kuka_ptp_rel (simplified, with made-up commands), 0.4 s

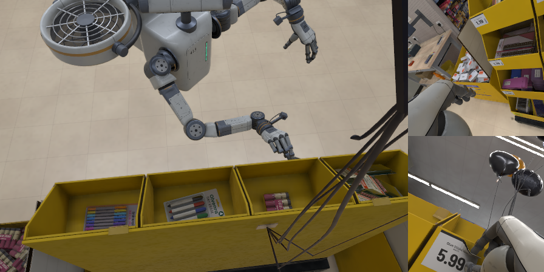R joints 50 11 -69 74 -63 -85 98, 627 -94 351, 88 -41 -25, 19 -18 96, 4, tips 15 33 124, 15 60 126, 6 43 74, -10 40 66, -21 39 60. L joints 98 88 -69 123 86 -84 34, 384 308 408, 0 0 -100, -100 1 0, 96, tips 15 12 123, 21 -106 124, 4 -106 125, -13 -107 122, -28 -104 102. Torso joints 646. Camera 708 -672 1323, -33 39 -86, 75 66 1

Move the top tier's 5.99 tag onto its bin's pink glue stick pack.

R: PTP_REL {A1 0.70, A2 0.16, A3 -1.54, A4 -2.95, A5 -3.47, A6 0.26, A7 2.30}
R: GRIP(0.0)
R: SET_thumb({thumb_x 0.1, thumb_y 6.3, thumb_z 0.1})
R: SET_index({index_x 1.4, index_y -6.4, index_z 0.2})
